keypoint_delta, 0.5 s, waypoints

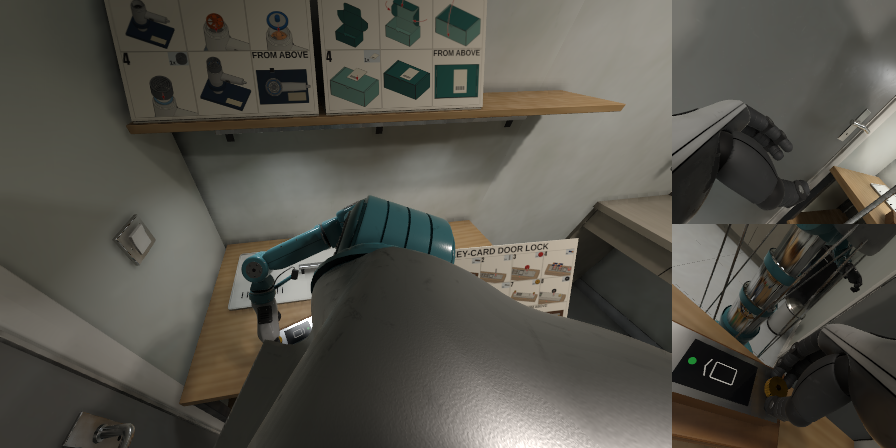R -164 646 262, 0 100 1, 15 1 -99, 18, tips 14 31 124, 24 64 125, 6 64 124. L -158 606 -320, -10 18 98, 99 1 10, 38, tips 15 -20 124, 21 -74 125, 4 -74 125. Base. Head -76 40. Camera 1556, 0 65 76, 100 0 0

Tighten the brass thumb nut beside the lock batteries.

R500500501523500477479500521t503514496i499492498m500495499 L500500500504500500495500499t500501500i500500500m500500500 B500500500
